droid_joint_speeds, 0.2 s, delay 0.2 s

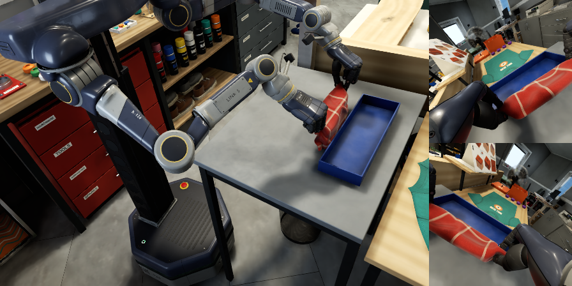R joints 0 64 -65 74 19 -79 72, 598 81 85, 14 16 -98, 99 -9 12, 0, tips 15 36 125, 16 52 126, 7 45 63, -10 43 56, -22 42 51. L joints 57 88 -99 74 99 -36 1, 630 290 86, 8 -20 -98, -97 22 -13, 0, tips 15 -35 125, 18 -51 126, 6 -45 63, -10 -43 56, -22 -41 51. Torso joints 570. Base. Camera 735 -605 691, -43 60 -68, 87 47 -13

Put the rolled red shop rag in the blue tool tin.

[-0.07, 0.16, -0.04, -0.49, 0.09, 0.38, -0.10, 1.00, 0.000, 0.000, 0.000, 0.000, 0.000, 0.000, 0.000, 0.000, 0.000, 0.000, 0.000, 0.000, 0.000, 0.000, 0.000, -0.38, -0.12, 0.16, -0.57, 0.11, -0.07, -0.31, 1.00, 0.000, 0.000, 0.000, 0.000, 0.000, 0.000, 0.000, 0.000, 0.000, 0.000, 0.000, 0.000, 0.000, 0.000, 0.000, 0.003, 0.000, 0.000, 0.00]
